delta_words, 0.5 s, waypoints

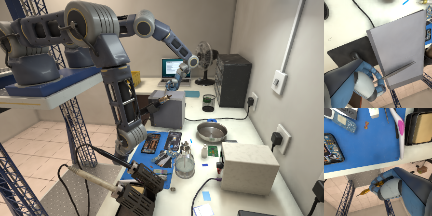R -208 456 510, -45 36 82, -21 85 -48, 0, tips 20 36 102, 20 49 106, 4 41 103, -9 32 50. L 3 319 887, -94 22 -25, -19 -97 -15, 0, tips 15 -30 91, 17 -42 91, 5 -37 57, -9 -35 51. Camera 516, -3 45 89, 100 6 0

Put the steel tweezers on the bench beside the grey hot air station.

R right 0t496504498i498493497m500500500r500500500 L right 15 up 12 near 4 tipnear 4 tipright 17 open 1t500497499i501503498m500500500r500500500
